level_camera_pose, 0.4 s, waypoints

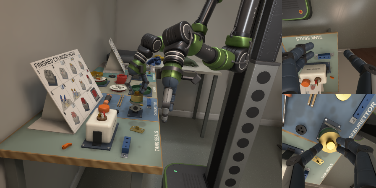R 6 306 884, 6 100 3, 87 -7 48, 31, tips 0 -23 145, 12 25 146, -12 24 146. L 101 250 550, 0 100 0, -22 0 -97, 68, tips 0 43 145, 12 -42 147, -12 -42 147. Base. Camera 426, 3 34 94, 100 -9 0
R502576471506600503587493548031t500500500i500500500m500500500 L525562387500600500478500403068t500500500i500500500m500500500 B500500500

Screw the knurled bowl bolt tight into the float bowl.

R502577471506600503587493548027t500499500i500497500m500497500 L525563387500600500478500403069 B500499500
